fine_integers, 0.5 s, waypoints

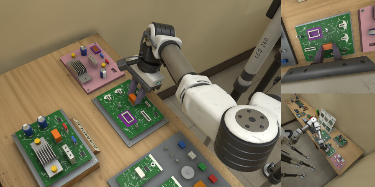R 546 -298 44, 30 -1 -95, -4 -100 0, 27. Base. Camera 902 83 758, -42 -42 -80, -77 64 7
54632,-29819,4354,30946,-558,4810,2655,0,0,0

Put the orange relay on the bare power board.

54635,-29813,4453,31038,-557,4602,4155,17,-46,-2
